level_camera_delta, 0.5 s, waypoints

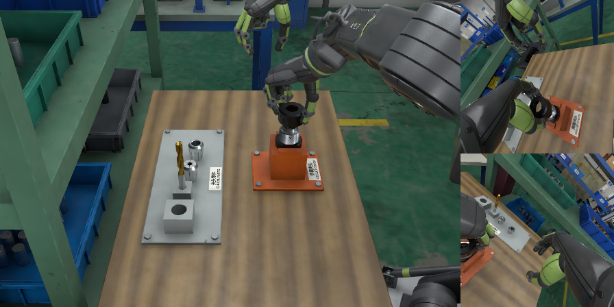R 68 444 923, 0 100 0, -99 0 -12, 44, tips 15 17 124, 23 76 125, 7 76 125, -10 40 66, -21 39 59. L 115 506 774, 1 100 0, 73 0 -69, 42, tips 15 -18 124, 25 -75 125, 6 -75 125, -10 -43 55, -22 -42 51. Base. Camera 655, 0 62 79, 100 0 0

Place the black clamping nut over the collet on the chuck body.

R500500501500500500499t500500500m500500500r500500500l500500499 L498509499501500502485t502480496i498512498m500510498r500500500l500500500 B500500500
